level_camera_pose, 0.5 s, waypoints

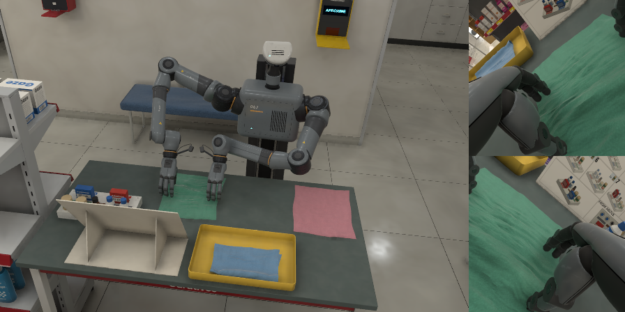R -229 1170 1504, 1 100 -1, -11 -1 -99, 75, tips 16 1 124, 28 93 125, 6 92 125, -17 92 121. L -44 1170 1486, -1 100 -1, 12 1 99, 76, tips 16 0 123, 28 -93 125, 6 -93 125, -17 -92 121. Base. Camera 1200, 2 55 84, 100 -4 0
R443792626501600499489499401075t500500500i500500500m500500500r500500500 L489792621499600499512501599076t500500500i500500500m500500500r500500500 B500500500

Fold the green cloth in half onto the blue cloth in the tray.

R442792626500600499489499401076t500500501i500501500r500501500 L489792622499600499512502599076
